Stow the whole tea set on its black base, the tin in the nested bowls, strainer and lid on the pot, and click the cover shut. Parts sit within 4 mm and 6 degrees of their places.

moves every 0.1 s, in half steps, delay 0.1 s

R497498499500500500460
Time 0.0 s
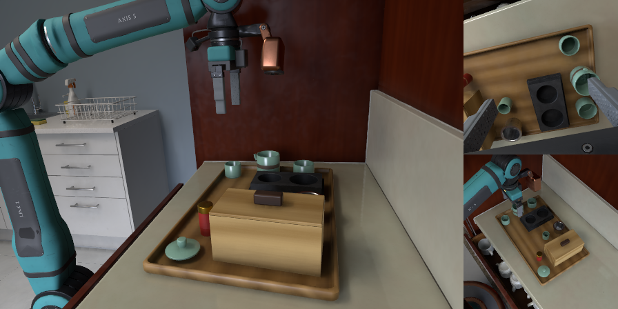C517 R498526425500600500527500596110

R505504502500504500460
R515512504500510500467
R531524510500520500500
R546536514500530500500
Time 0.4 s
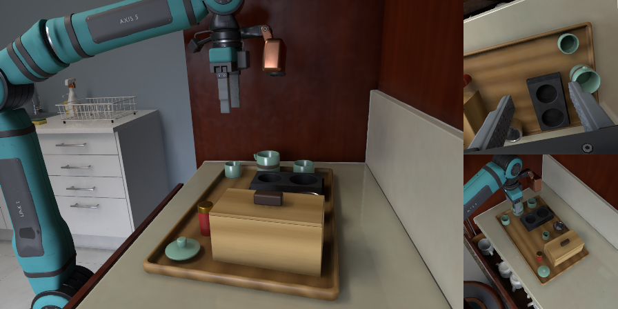C517 R499527426500600500530500595067

R558544517500536500500
R566550518500540500500
R568552519500542500500
R568552519499544498500
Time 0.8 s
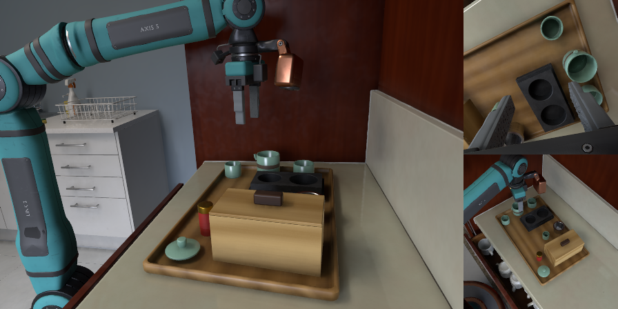C517 R510535428499600500549500587067

R568552519499544498500
R566550520499542498500
R568552519502542499500
R568550519502542499500
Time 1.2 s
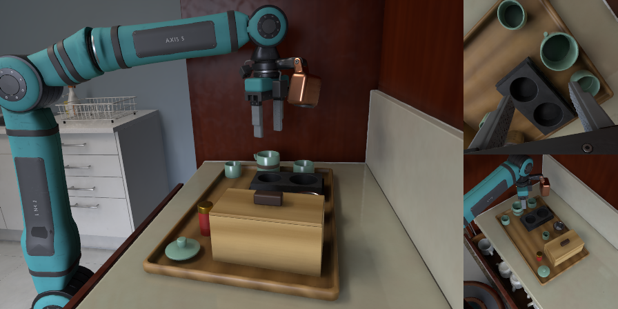C517 R522544432500600500570500571067

R568550519500544500500
R568550519500542500500
R564546519500540500500
R560540517500538500500
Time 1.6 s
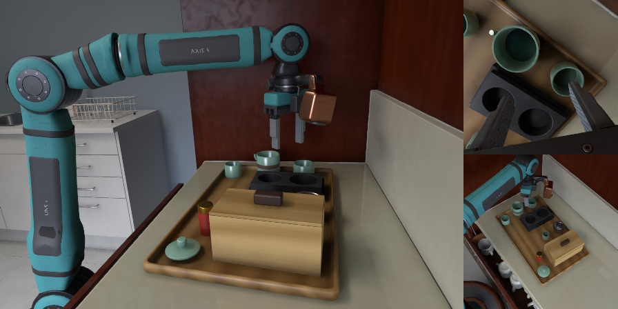C517 R534553435499600500586501551067

R548530513499532498500
R535520510499524498500
R520512506
R510504502502506499500
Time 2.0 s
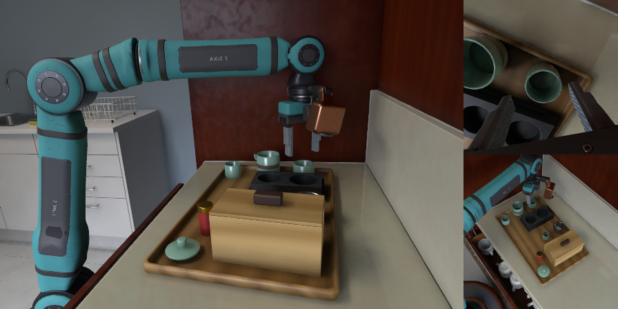C517 R542559438500600500594500535067

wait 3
R497496499
hold
R495494498
R495494498
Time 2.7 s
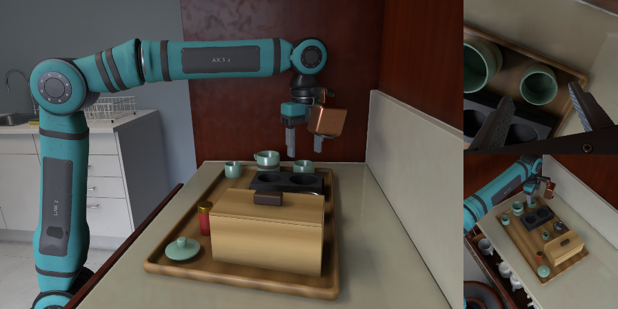C517 R543559438500600500594500533067

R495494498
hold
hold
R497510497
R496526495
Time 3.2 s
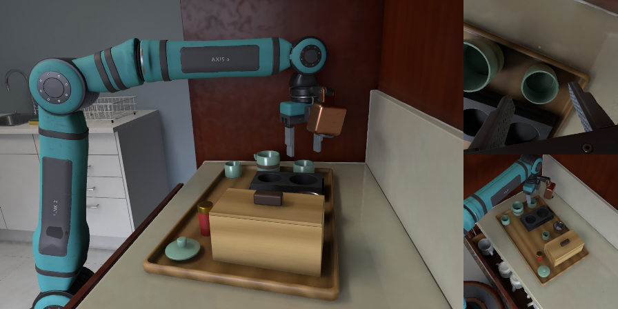C517 R543559438500600500594500533067

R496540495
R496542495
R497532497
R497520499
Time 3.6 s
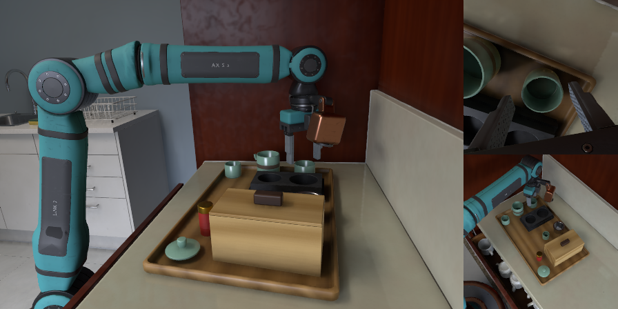C517 R543565437500600500594500533067

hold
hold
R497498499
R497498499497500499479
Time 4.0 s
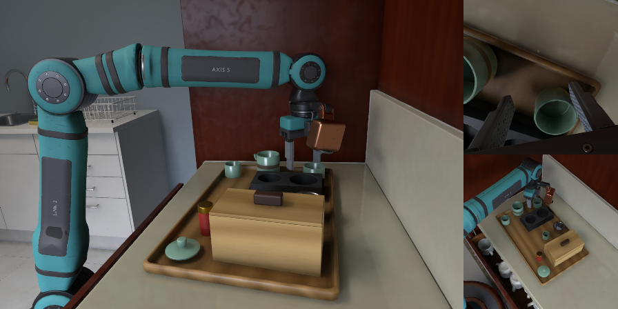C517 R543568437500600500594500533067

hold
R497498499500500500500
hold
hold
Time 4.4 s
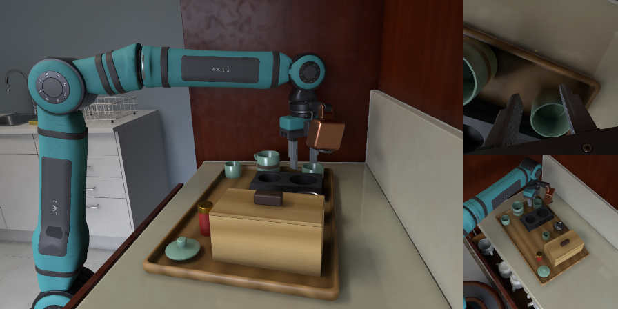C517 R543568437500600499594500534046

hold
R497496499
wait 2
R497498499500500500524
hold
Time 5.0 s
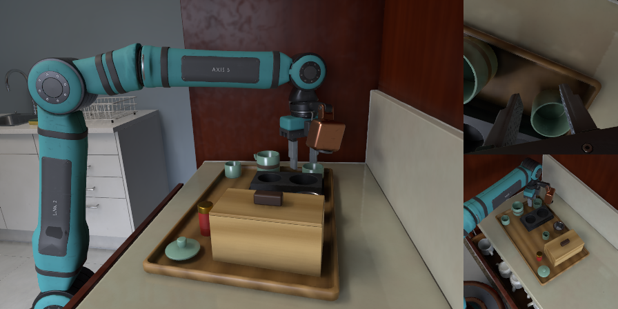C517 R543568437500600500594500533049

hold
hold
R501496497499504498500
R509496496499512498500
R516496491500522500500
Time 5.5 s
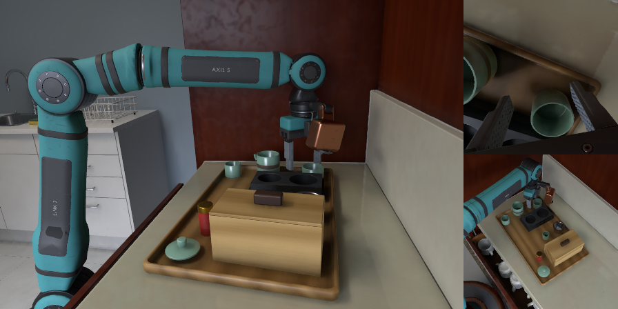C517 R543568437500600500595500532070

R520498482500532500500
R516498473500540500500
R512498468500542500500
R505498472500536500500
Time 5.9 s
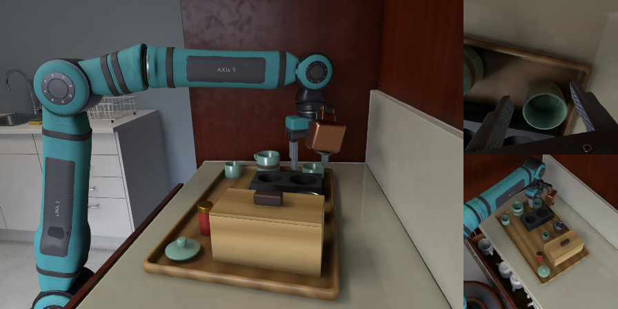C517 R546568434500600500599500514070

R503498477500524500500
R500498485500514500500
hold
hold
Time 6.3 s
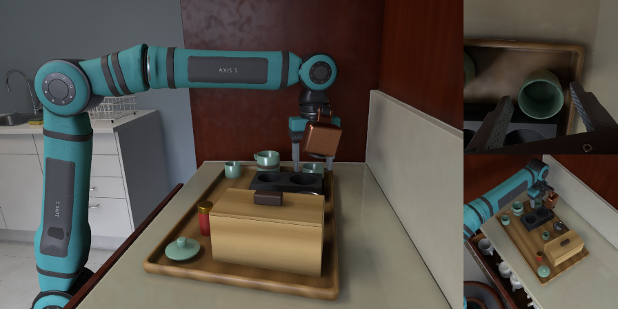C517 R547568430500600500600500499070

hold
R497496499500500500476
hold
hold
hold
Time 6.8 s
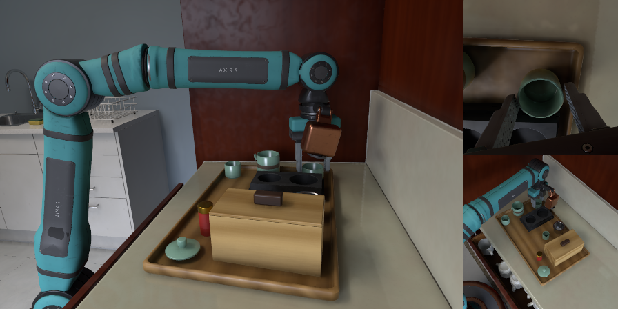C517 R547568430500600500600500499051

hold
R497498499499500498495
hold
hold
hold
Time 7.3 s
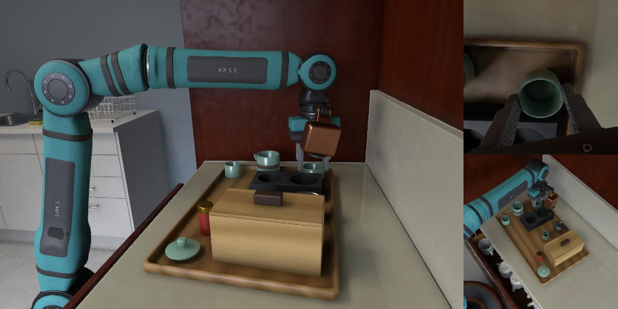C517 R547568430500600499600500499051

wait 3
R497500499
hold
hold
R497480499
R495458498500496500500
R479432492500486500500
R462422484500474500500
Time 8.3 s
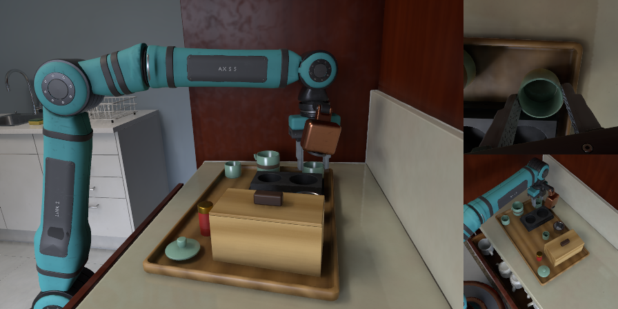C517 R547565430500600499600500499051

R445436477500462500500
R437456472500456500500
R433478469500454500500
R433490469500454500500
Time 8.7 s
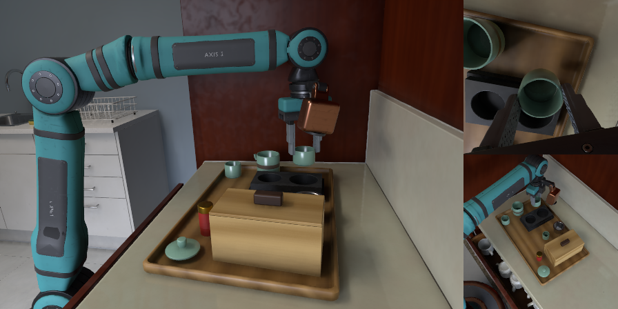C517 R539555427500600499598500518051

R432500472500454500500
R432506472500454500500
R437510474500456500500
R445512475500460500500
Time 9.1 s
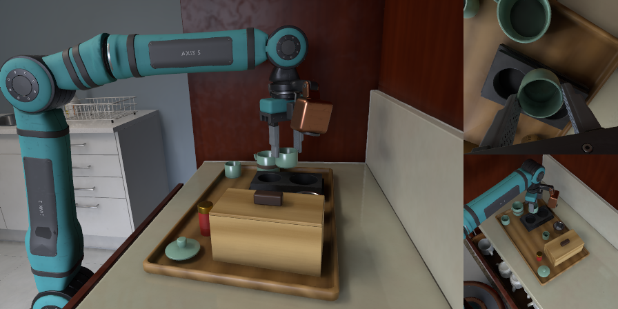C517 R528554422500600500590500545051

R457512482500470500500
R467508486500478500500
R481504491
hold
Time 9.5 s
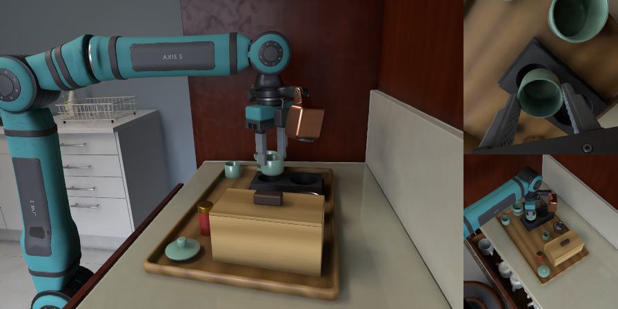C517 R520557419500600500579500562051

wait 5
R496496502
hold
hold
hold
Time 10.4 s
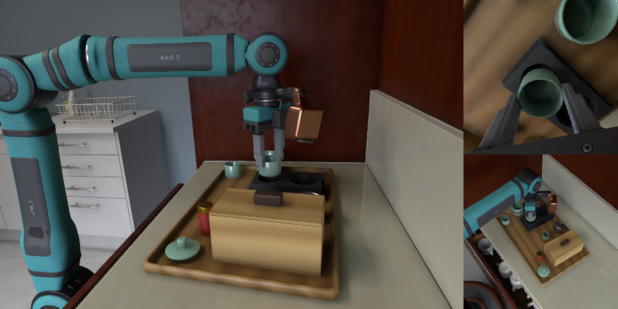C517 R519557418500600500577500563051

hold
R497504499
R497510499
R497516499
R498518501
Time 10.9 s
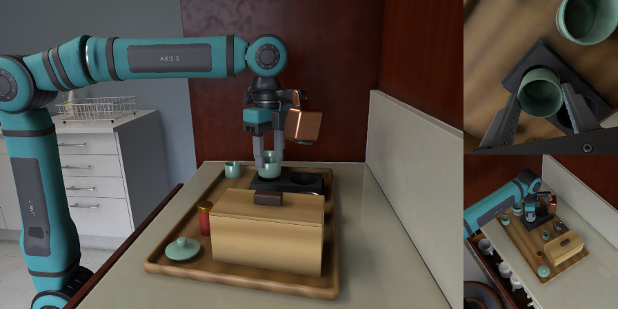C517 R519558418500600500577500563051

R498520501
R498522501
R497524499
R497524499
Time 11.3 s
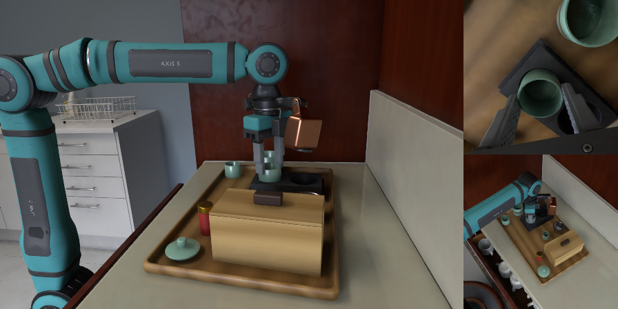C517 R519562418500600500577500563051

R497518499
R498510501
hold
hold
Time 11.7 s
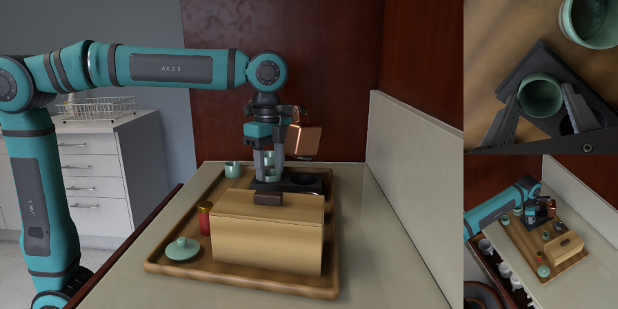C517 R519565418500600500577500563051

hold
R497498499500500500511
hold
hold
hold
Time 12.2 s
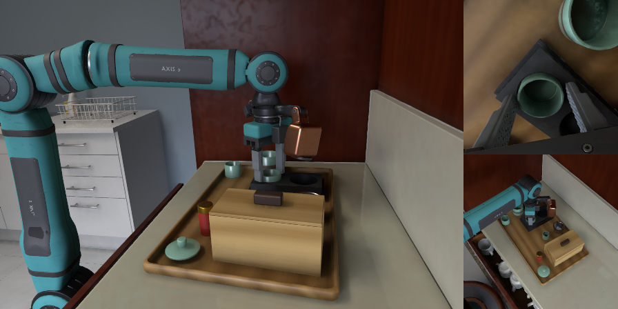C517 R519566418500600500577500563062

R498494501500498500500
R495480504500496500500
R490464511500492500497
R477452526500480500500
R464450541500470500500
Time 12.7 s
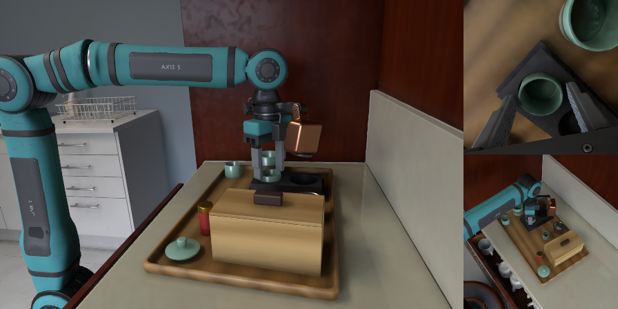C517 R518563419500600500576500565060

R455462551500460500500
R451476557500458500500
R450488558500456500500
R450496558500456500500
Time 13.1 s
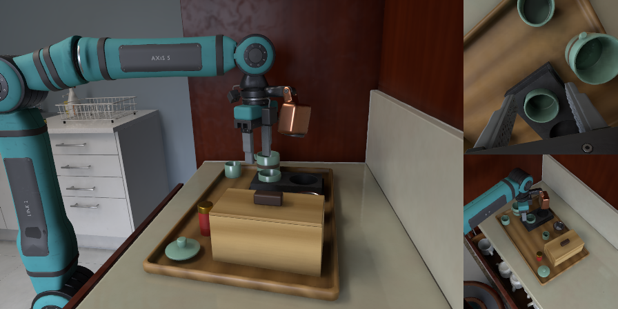C517 R512557427500600499561500579059

R450502558501456502500
R451506555501456502500
R454510554501458502500
R458510548502464499500
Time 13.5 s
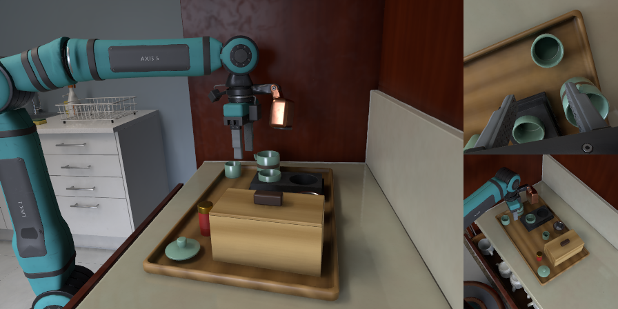C517 R504557437500600499539501592059

R466510537502472499500
R475508527502480499500
R485504516500488500500
hold
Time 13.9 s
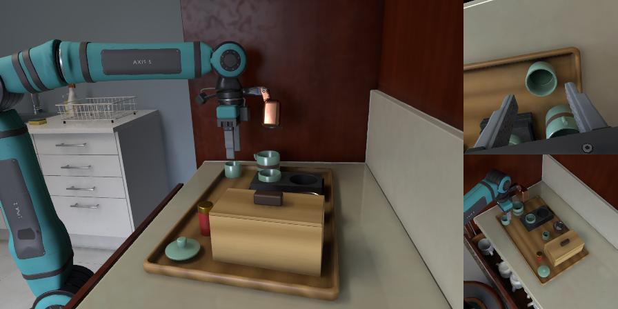C517 R498559444500600500521500598059

hold
hold
R497510497
R497522497
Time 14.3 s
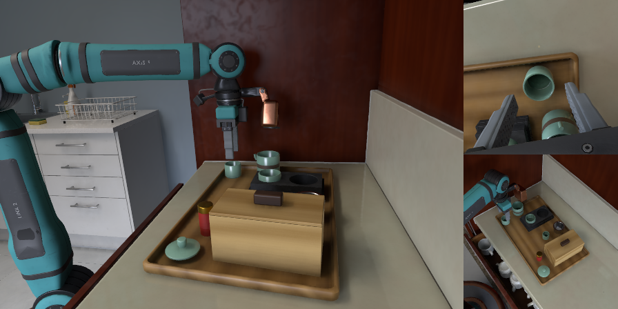C517 R497559445500600499518501598059

R497532497
R497534497
R497526499
R497518499502500499500
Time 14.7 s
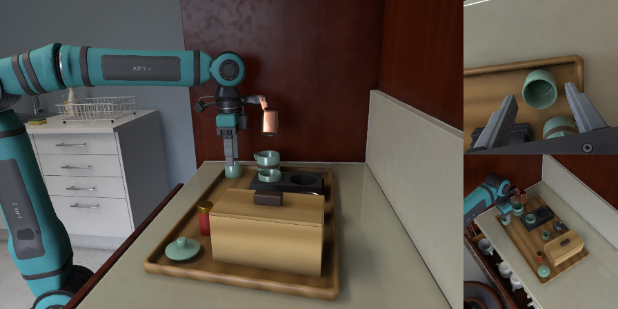C517 R497565444500600499518501598059

hold
hold
hold
R497498499500500500479
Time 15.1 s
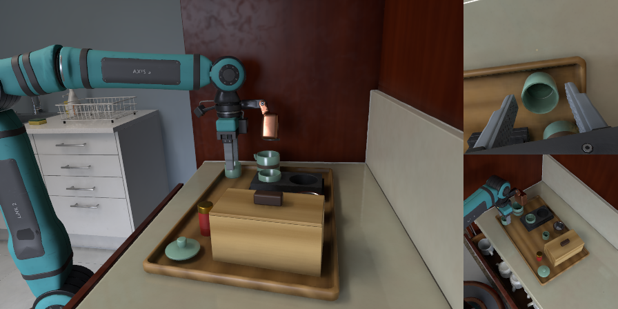C517 R497567444500600500518500598059

hold
hold
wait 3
R502480495500496500500
R509460487500488500500
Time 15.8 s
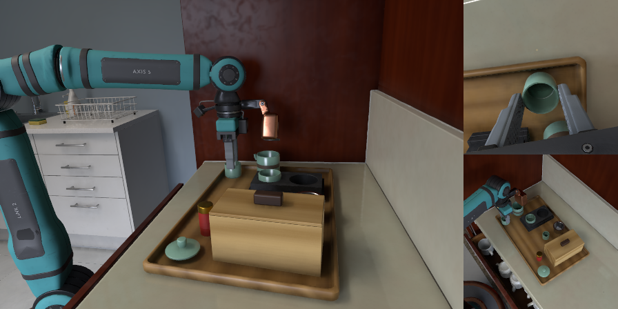C517 R497567444500600500518500598043

R529442463500468500500
R549438438500448500500
R568442418500430500500
R575450409499422498500
